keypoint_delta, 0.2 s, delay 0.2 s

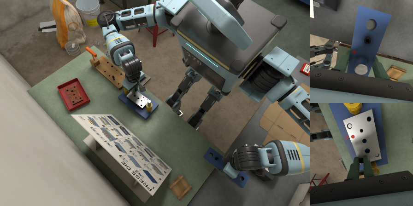R -71 868 508, 0 100 1, -68 1 -73, 12. L 349 853 115, -1 100 0, -63 -1 -77, 56. Base. Camera 938, 4 89 45, 100 -4 0

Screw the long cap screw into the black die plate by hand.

R498499502478500519523500480 L500491501506499508493499493 B500500500
